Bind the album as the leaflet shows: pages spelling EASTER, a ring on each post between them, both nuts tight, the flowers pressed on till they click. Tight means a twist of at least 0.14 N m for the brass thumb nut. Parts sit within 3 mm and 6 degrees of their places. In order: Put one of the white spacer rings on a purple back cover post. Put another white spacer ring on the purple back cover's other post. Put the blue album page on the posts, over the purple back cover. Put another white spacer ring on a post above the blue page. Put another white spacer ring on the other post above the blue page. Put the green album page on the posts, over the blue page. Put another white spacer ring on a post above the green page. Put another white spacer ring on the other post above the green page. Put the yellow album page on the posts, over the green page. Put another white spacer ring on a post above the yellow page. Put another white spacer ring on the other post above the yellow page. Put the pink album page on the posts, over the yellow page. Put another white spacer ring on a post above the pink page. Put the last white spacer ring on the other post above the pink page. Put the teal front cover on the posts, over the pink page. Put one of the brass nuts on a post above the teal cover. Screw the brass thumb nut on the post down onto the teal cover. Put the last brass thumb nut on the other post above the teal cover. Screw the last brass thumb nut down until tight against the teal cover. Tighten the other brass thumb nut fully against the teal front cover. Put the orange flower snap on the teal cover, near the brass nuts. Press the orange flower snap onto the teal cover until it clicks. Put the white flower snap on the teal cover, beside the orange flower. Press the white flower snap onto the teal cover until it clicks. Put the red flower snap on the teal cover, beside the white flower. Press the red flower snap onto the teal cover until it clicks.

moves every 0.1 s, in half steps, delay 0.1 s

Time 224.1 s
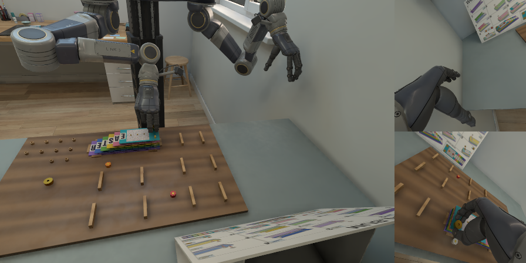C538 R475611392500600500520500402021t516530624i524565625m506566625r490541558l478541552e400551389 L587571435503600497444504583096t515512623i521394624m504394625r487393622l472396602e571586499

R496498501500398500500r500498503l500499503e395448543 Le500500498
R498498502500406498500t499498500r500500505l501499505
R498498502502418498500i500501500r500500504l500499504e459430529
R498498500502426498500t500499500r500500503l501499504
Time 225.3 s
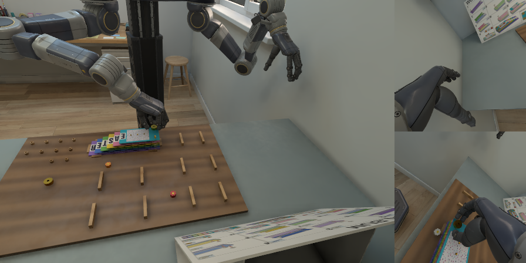C538 R474611392500600500596500528026t515527624i524567625m507567625r490540566l479539560e375548400 L587570435503600497444504583096t515512623i521394624m504394625r487393622l472396602e571585499

R500500502500446500500t500504500i499495500m500495500
R500498502500470500500
Ri500495500m500495500
Rt500503500i500495500m499500500
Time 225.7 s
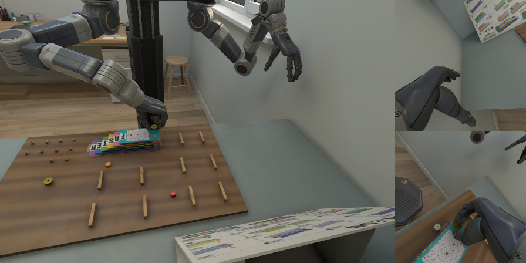C538 R475611392500600500582500558018t515530624i524563625m507563625r490540566l479539560e382555397 L587571435503600497444504583096t515512623i521394624m504394625r487393622l472396602e570586499

R496500501498512500500t500503500i500495500m500501500
R498500500498534500500t500503500i500499500e476488511
R498500500500554500500t500502499i499498499m500497499
R498500500500568500500t501506498i499496498m500494498r500501498l500500498e463466518
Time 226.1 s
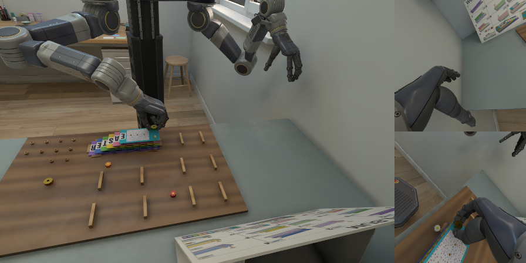C538 R474611392500600500590500543017t515531624i524561626m507564626r490540566l479539560e379553398 L587571435503600497444504583096t515512623i521394624m504394625r487393622l472396602e570586499

R498500500498574500500t501508497i499495498r500500497l501500497e470436513
R498500500498570500500t501509498i499494498m500494498
R498498500500562498500t501509497m499493497r500500497l501501497e502426500
R498498500500558498500t501510497i499493498r500500497
